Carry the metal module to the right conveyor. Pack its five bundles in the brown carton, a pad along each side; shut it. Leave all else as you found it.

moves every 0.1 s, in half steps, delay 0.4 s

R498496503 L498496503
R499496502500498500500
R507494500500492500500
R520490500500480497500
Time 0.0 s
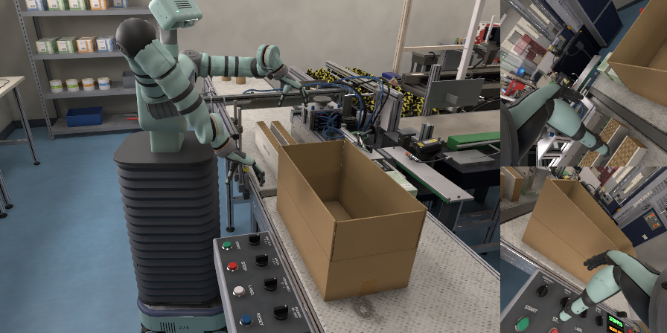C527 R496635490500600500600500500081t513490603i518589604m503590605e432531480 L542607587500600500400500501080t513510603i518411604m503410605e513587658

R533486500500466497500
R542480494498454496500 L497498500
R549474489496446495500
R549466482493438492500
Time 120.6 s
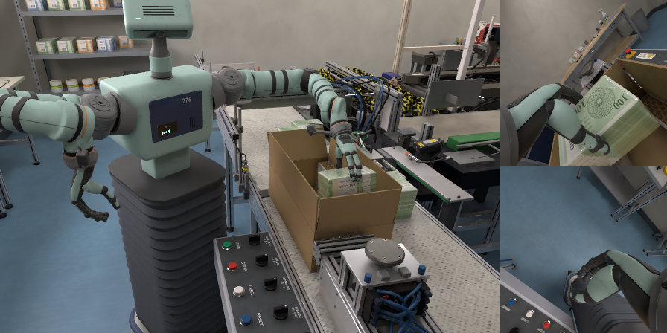C527 R423611416564576508424565491025t512521604i518558605m503558605e343557439 L569627482510597477479525595077t514509603i518419605m504419606e555584587

hold
hold
hold
L498488503
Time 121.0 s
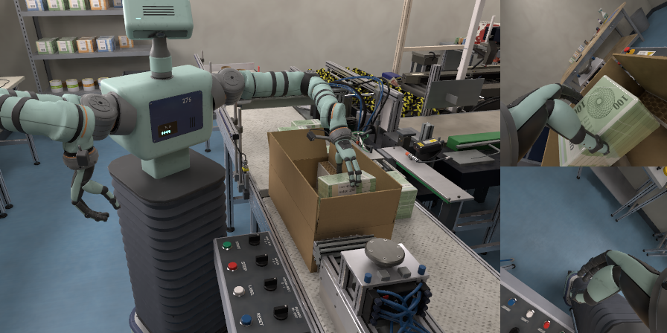C527 R423611416564576508424565491025t512521604i518558605m503558605e343557440 L570630481510597477479525595077t513509603i518419605m504419606e555586587

hold
hold
L496490502
hold
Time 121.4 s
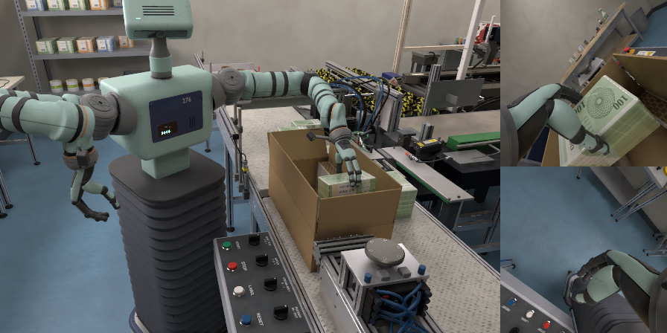C527 R423611416564576508424565491025t512521604i518558605m503558605e343557439 L570630481510597477479525595077t513509603i518419605m504419606e555586587

L497496500
L497504498
L498510496500502500500
L498510496t499463501
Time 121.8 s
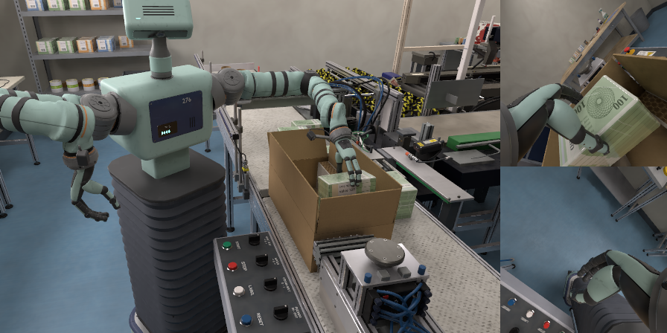C527 R423611416564576508424565491025t512521604i518558605m503558605e343557439 L570629481510597477479525595077t513509603i518419605m504419606e555586587

L497508498
L496506499
L494508501
L496510502500500500500
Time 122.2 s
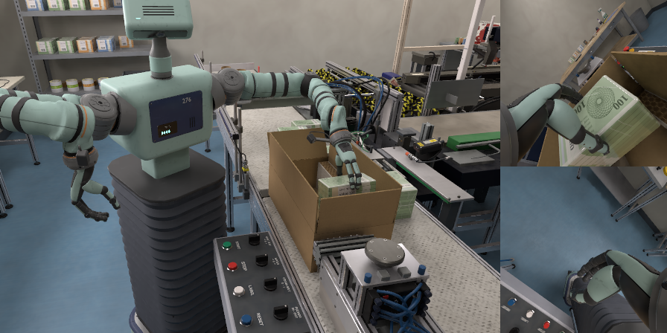C527 R423611416564576508424565491025t512521604i518558605m503558605e343557439 L570632481510597477480525595077t513509603i518419605m504419606e555587586

L497510500
L499510502
L499506502t502463501
hold
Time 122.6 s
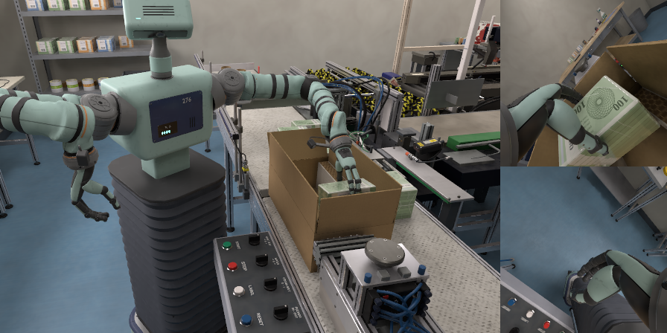C527 R423611416564576508424565491025t512521604i518558605m503558605e343557439 L570636480510597477480525595077t512509603i518419605m504419606e555590585

hold
hold
hold
L499510502499500502500
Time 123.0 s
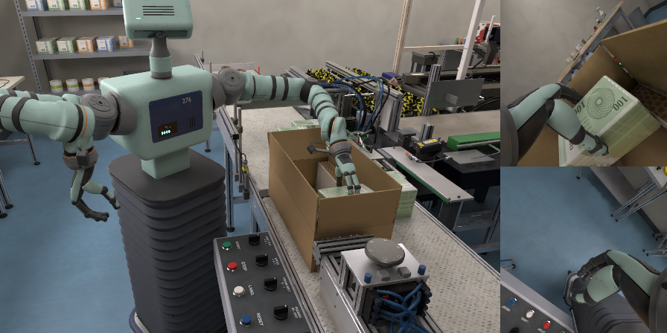C527 R423611416564576508424565491025t512521604i518558605m503558605e343557439 L570640479509597477480524595077t512509603i518419605m504419606e555592584

L500530500498500503500
L500542500498498503500
L502544501
L498546499
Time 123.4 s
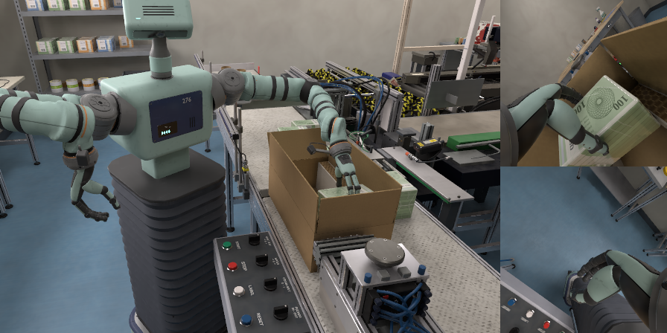C527 R423611416564576508424565491025t512521604i518558605m503558605e343557439 L570640479509597477480524595077t512509603i518419605m504419606e555592584

L498544499497500500500
L497536500
L494524501
L497518500
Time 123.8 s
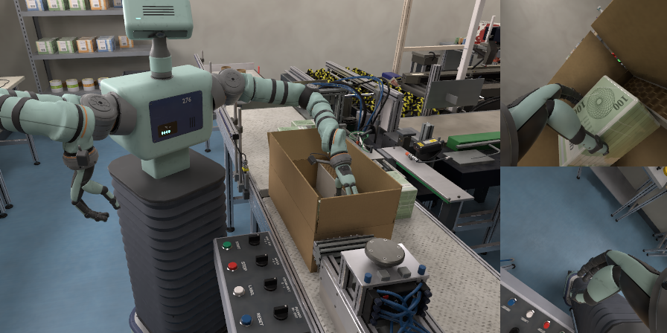C527 R423611416564576508424565491025t512521604i518558605m503558605e343557439 L571651479507597476479525595077t512509603i518419605m504419606e555598583

L497514500
L496504502
L496494502
hold
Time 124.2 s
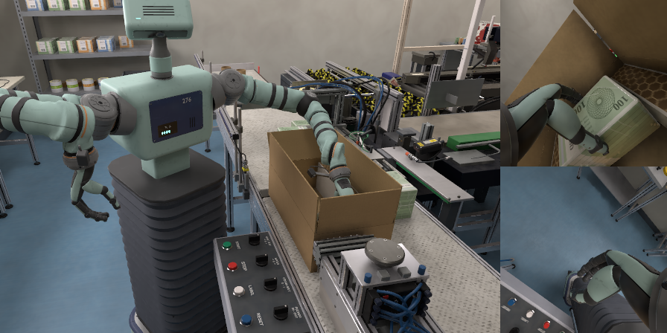C527 R423611416564576508424565491025t512521604i518558605m503558605e343557440 L571661478507597476479525594077t512509603i518420605m504419606e553605581

L498494503500500500500
hold
hold
L498500503t502472503i499521501m500510500
Lt501491502i500507501m500503500
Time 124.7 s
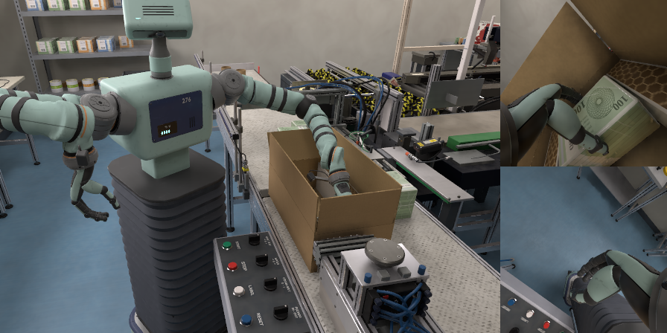C527 R423611416564576508424565491025t512521604i518558605m503558605e343557439 L571664478507597476478525594077t512509603i518419605m504419606e553607581

L496498505t500501500i500499500m500499500
L498498506t500501500i500499500m500499500
L498494506t500502500i500499500m500499500
L497490508t500502500i500499501m500498500
L495480509t501504499i500497500m500495500
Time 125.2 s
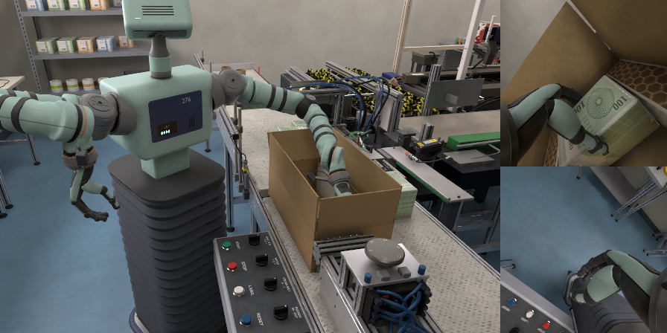C527 R422611416564576508424565491025t512521604i518558605m503558605e343557439 L571664478507597476478525594078t512509603i518418605m504418606e553606581

L497470510t501501500i500495499m500494500
L496460512t501499501m500495500
L496450512i500497499m500498500
L497428508i500499500m500501500
